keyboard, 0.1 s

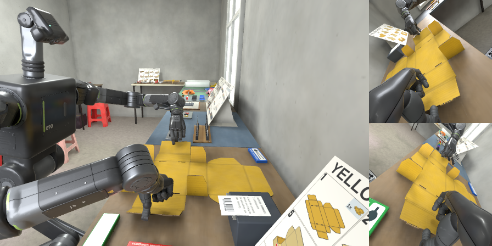R -86 387 500, 2 100 8, 19 -8 98, 28, tips 17 16 107, 16 75 107, 6 44 75, -10 40 66, -21 39 60. L -49 384 964, 1 100 -8, -3 8 100, 27, tips 17 -17 107, 16 -75 107, 6 -44 75, -10 -40 66, -21 -39 60. Base. Camera 421, 0 28 96, 100 0 0

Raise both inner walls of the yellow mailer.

R> r5 w5 x8 L> r6 s5 x7
